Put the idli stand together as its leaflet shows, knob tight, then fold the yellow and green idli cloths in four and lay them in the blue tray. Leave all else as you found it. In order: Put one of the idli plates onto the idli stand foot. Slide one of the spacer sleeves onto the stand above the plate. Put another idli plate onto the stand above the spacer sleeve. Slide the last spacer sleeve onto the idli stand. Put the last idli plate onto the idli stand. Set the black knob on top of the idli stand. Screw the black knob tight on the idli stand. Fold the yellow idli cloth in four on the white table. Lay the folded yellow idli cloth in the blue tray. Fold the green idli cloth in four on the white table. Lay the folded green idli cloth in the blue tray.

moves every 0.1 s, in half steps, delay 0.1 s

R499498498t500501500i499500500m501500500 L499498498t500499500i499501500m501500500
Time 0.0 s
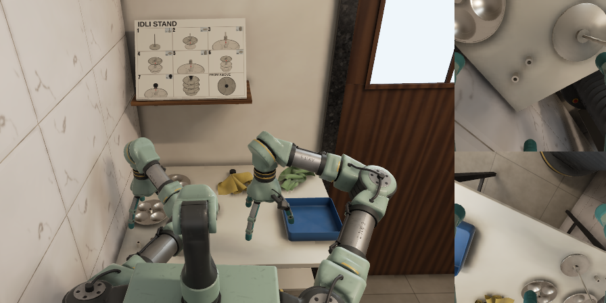C531 R525680455500600500400500505142t500418647i571541647m429541647e589637432 L431704493500600500600500496142t500582647i571459647m429459647e470675442

R502500496500498500500t500509500i492496500m508496500 L497482502504500499500t500491500i492505500m508505500
R511502494500494500500t500512500i490494500m510494500 L492460509509500498500t500488500i490506500m510506500
R521508491500488500500t500511500i491494500m509494500 L493448523522502496500t500489500i490505500m510506500e493474508
R533512490500482500500t500507499i491495499m509495499 L498456540535504493500t500492500i491505500m509505500e495490504
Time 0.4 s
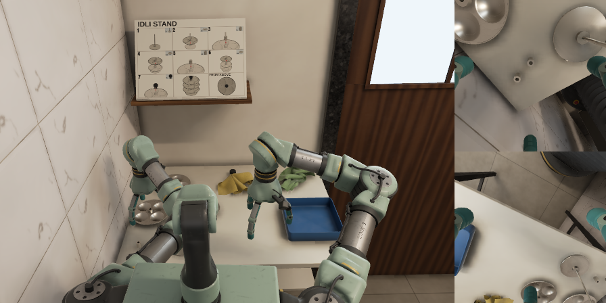C531 R526681454500600500400500502124t500430647i561535647m439535647e591638431 L431699495501600504600500495124t500570647i561465647m439465647e470672443

R540516487500478500500t500506500i491495500m509495500 L506470551545504493500t500494500i490505500m510506500e496518498
R546518488500474500500t500505500i491495500m509495500 L509478558550504492500t500495500i491506500m510505500
R547518486500472500500t500506500i490494500m510494500 L511480560552504493500t500495500i491506500m509505500
R549518488500472500500t500507500i490494500m510494500 L511480560551504491500t500493500i490506500m510506500
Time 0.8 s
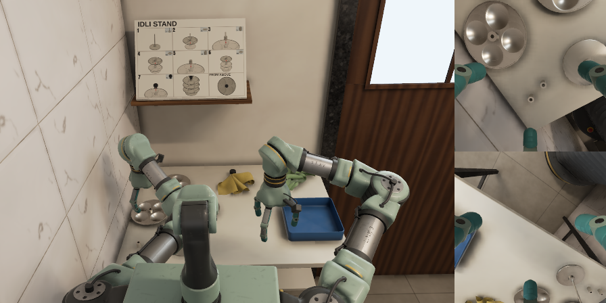C531 R533683453499600500401499490105t500436647i551530647m449530647e596639428 L432695504504596527600497493104t500563647i551471647m450471647e470673443

R547518486500472500500t500508500i490494500m510494500 L511480557552506493500t500492500i490505500m510506500
R547518486502474499500t500508500i490494500m510494500 L510478556551506491500t500492500i490505500m510506500
R549520485502474499500t500508500i490494500m510494500 L510474553552504493500t500492500i490506500m510506500e471568489
R549520485500474500500t500508500i490494500m510494500 L509468548552502493500t500492500i490506500m510506500e459576489
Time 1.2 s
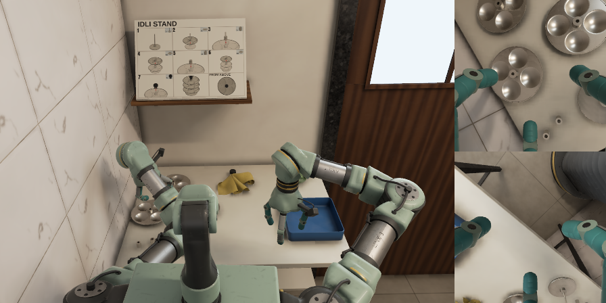C531 R541687451499600500403500474079t500446647i539522647m461522647e603641422 L434692515510584553599496489080t500554647i539477647m461478647e469681441

R550520487500472500500t500509500i489494500m511494500 L510460543554502494500t500492500i489506500m511506500e446586486
R547518486499472498500t500512500i490494500m510494500 L512452536554502494500t500489500i490506500m510506500e439586483
R547518486499472498500t500512500i495497500m505497500 L513440527554502494500t500488500i495503500m505503500e434580483
R547518486500472500500t500512500i496498500m504498500 L513432520552500496500t500487500i496502500m504502500e443568481
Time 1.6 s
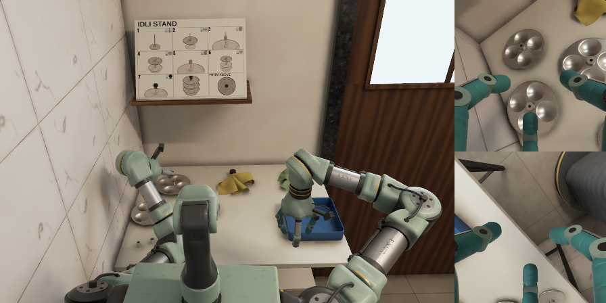C531 R550691449500600500409500459052t500459647i527515647m473515647e610642416 L436685523512564576599496487053t500542647i527484647m473485647e462694439

R547518486500472500500t500503499i498499499m502499499 L514422512553498497500t500494499i498501499m502501499e458554482
R550520487502474499500t500506498i489494496m511494496 L513416507552498498500t500493498i489506496m511506496
R550520487502474499500t500505500i499500500m501500500 L514410502553496500500t500495500i499501500m501500500
R550518487502474499500t500503501i502501501m498501501 L513408500553496500500t500494499i494504498m506504498
